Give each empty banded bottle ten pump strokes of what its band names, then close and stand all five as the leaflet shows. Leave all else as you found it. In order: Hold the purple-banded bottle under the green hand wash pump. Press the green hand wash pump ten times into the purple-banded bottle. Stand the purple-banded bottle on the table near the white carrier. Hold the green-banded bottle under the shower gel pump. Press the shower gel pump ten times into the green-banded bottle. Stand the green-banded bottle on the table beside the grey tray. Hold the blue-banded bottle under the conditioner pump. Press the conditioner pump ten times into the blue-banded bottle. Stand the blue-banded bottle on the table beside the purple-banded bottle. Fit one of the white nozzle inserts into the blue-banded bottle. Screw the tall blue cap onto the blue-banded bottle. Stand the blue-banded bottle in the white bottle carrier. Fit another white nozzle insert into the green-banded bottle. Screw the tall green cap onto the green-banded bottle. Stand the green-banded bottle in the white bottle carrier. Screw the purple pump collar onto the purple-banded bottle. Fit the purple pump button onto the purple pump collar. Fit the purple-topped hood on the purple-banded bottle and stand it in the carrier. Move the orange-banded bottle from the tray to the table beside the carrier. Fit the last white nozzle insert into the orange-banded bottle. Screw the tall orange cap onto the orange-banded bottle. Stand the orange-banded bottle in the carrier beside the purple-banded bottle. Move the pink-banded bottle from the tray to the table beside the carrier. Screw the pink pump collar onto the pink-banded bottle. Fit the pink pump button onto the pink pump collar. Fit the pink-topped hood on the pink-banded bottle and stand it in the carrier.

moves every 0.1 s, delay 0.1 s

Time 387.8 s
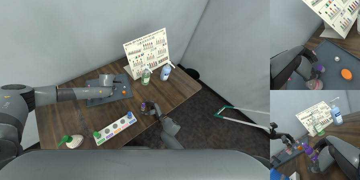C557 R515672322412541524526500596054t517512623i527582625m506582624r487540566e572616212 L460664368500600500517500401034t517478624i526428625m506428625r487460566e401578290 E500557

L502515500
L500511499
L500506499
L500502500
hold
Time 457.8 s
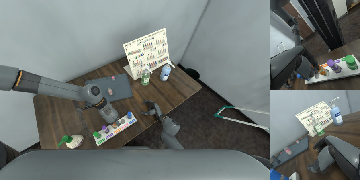C557 R515672322412541524526500596055t517511624i527582625m506582624r487540566e571616212 L467651292502600499424502565000t512464622i523463617m506431626r486457556e392543291 E500557

L500508500500500500500
L499504500
hold
L500500500
hold
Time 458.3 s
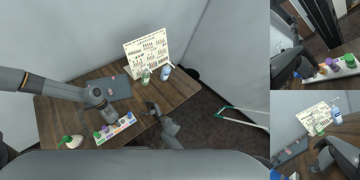C557 R515672322412541524526500596055t517511624i527582625m506582624r487540566e571616212 L467654292502600498424502565000t512464622i523463617m506431626r486457556e393545292 E500557

Lt511471487m500528486
hold
hold
L500503500
L500506500
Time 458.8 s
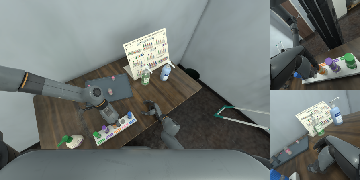C557 R515672322412541524526500596055t517511624i527582625m506582624r487540566e571616212 L467654292502600499424502565000t512464622i523463617m506431626r486457556e393545292 E500557

L500507500
L499506500t509478492m500522490
L499504500t503492498m500508497
Lt500501500m500499500
Li500498500m500499500
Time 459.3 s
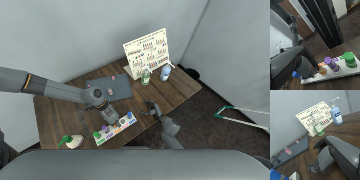C557 R515672322412541524526500596055t517511624i527582625m506582624r487540566e571616212 L467656293502600499424502565001t511465622i523464617m506431626r486457556e393547292 E500557

Lt501502500i500497501m500499500
Lt501502500i500496501m500499500
Lt502505501i501487504m500496500r500501502
Lt504511501i503471507m500491499r500502506
Lt505511501i503461507m500492498r500503506
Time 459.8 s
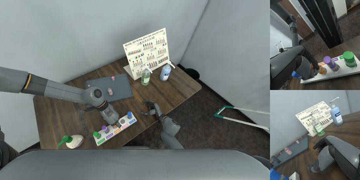C557 R515672322412541524526500596055t517511624i527582625m506582624r487540566e571616212 L467657292502600499424502565008t510468622i523461616m506426626r486457556e393548292 E500557

Lt504507501i504462504r500502506
Li501487502m500502499r500501505
Li500502501m500505500
Lt501500500i499508501m500507500
Lm500506500
